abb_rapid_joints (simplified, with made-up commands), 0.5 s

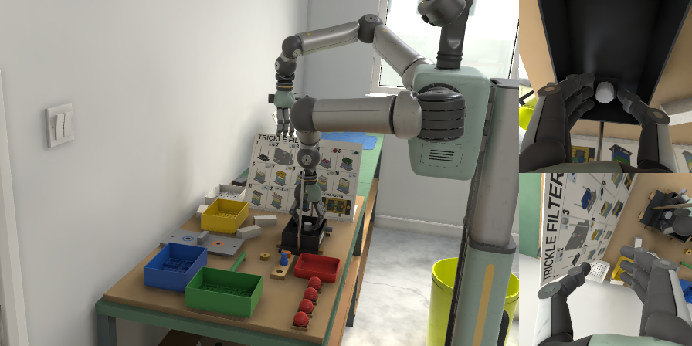R joints 132 38 -140 90 -70 32 17, 574 -341 330, -1 -1 -100, -45 89 0, 44, tips 0 -32 145, 23 30 147, 0 30 147, -23 30 147. L joints 84 -15 -113 73 -67 3 -1, 424 -141 60, -5 0 -100, 100 0 -5, 35, tips 0 27 145, 23 -25 146, 0 -26 147, -23 -25 146. Torso joints 771. Base. Camera 151 1503 739, 25 -92 -29, -96 -28 4
T_ROB_R: MoveAbsJ [132.0,37.7,-139.7,90.2,-69.7,31.8,17.2], v10, fine, tool0;
T_ROB_R: g_MoveTo 43.9;
T_ROB_R: Set_thumb [0.0,-31.7,145.1];
T_ROB_R: Set_index [23.0,29.9,146.5];
T_ROB_R: Set_middle [0.0,29.9,146.5];
T_ROB_R: Set_ring [-23.0,29.9,146.5];
T_ROB_L: MoveAbsJ [84.0,-14.5,-113.2,73.4,-67.3,3.3,-0.7], v10, fine, tool0;
T_ROB_L: g_MoveTo 35.3;
T_ROB_L: Set_thumb [0.0,27.3,145.3];
T_ROB_L: Set_index [23.0,-24.8,146.2];
T_ROB_L: Set_middle [0.0,-25.8,147.1];
T_ROB_L: Set_ring [-23.0,-24.8,146.2];
Set_torso [770.9];
Set_base [0.0,0.0,0.0];

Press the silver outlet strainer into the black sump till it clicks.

T_ROB_R: MoveAbsJ [132.0,37.7,-139.7,90.1,-69.7,31.9,17.1], v10, fine, tool0;
T_ROB_R: g_MoveTo 44.4;
T_ROB_R: Set_thumb [0.0,-31.4,144.8];
T_ROB_R: Set_index [23.0,30.4,146.6];
T_ROB_R: Set_middle [0.0,30.4,146.6];
T_ROB_R: Set_ring [-23.0,30.4,146.6];
T_ROB_L: MoveAbsJ [86.5,-14.1,-111.6,78.0,-69.0,0.4,3.1], v50, fine, tool0;
T_ROB_L: g_MoveTo 35.4;
T_ROB_L: Set_thumb [0.0,26.7,145.3];
T_ROB_L: Set_index [23.0,-25.0,146.1];
T_ROB_L: Set_middle [0.0,-25.5,147.1];
T_ROB_L: Set_ring [-23.0,-25.0,146.1];
Set_base [0.1,0.1,0.0];
